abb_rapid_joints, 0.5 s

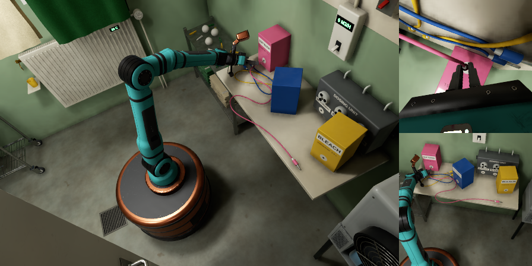R joints -38 9 115 -91 36 73, 751 367 855, 90 -5 -44, -23 79 -57, 14. Base. Camera 434 -787 1888, -6 59 -80, 97 -15 -19
MoveAbsJ [-37.8,8.7,114.9,-91.4,36.4,73.2], vmax, fine, tool0;
g_MoveTo 13.8;
Set_base [0.0,0.0,0.0];

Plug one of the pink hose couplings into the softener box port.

MoveAbsJ [-35.4,9.2,112.9,-87.9,28.9,76.9], vmax, fine, tool0;
g_MoveTo 0.0;
